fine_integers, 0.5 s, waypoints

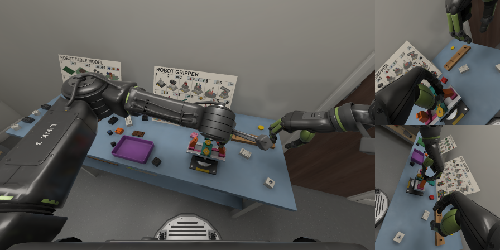R 343 -307 1042, 1 -1 -100, 64 77 0, 25, tips 15 27 124, 24 67 125, 7 67 125, -10 40 66, -22 39 59. L 371 -130 1001, 0 -2 -100, -88 48 -1, 13, tips 15 -32 124, 24 -55 124, 6 -64 125, -11 -43 56, -22 -42 51. Base. Head 0 49. Camera 100 -3 1403, 66 0 -75, 0 -100 0
34253,-30695,104183,10600,29441,-100,2495,1513,2689,12410,2403,6678,12538,655,6690,12535,-980,4026,6576,-2152,3899,5944,37074,-13024,100127,16013,-26894,247,1269,1512,-3185,12357,2353,-5518,12431,622,-6390,12513,-1059,-4340,5567,-2200,-4203,5098,0,0,0,-1,8508

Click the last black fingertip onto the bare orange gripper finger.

34255,-30689,104182,10599,29442,-97,2487,1508,2700,12410,2401,6683,12536,653,6696,12532,-997,4001,6567,-2131,3900,5954,37092,-12996,100124,16006,-26894,251,2334,1490,-2725,12408,2357,-6575,12532,628,-6687,12503,-1055,-4163,6101,-2143,-4032,5567,2,1,-1,-17,8499
